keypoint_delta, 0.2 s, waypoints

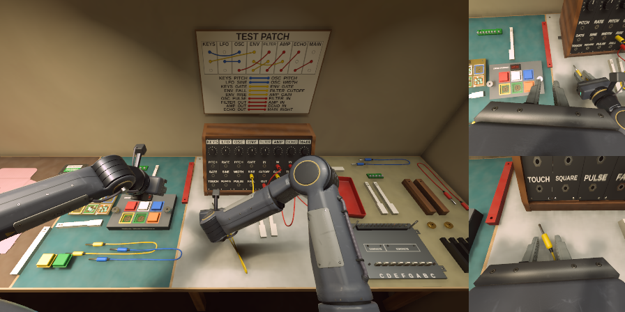R -71 725 475, -7 71 70, 99 -1 10, 32. L -242 529 428, 9 85 52, 98 0 -18, 24. Base. Head 0 42. Camera 746, 0 67 74, 100 0 0

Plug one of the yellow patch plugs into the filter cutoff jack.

R500504501503499500494500499 L500500500 B500500500 E499500
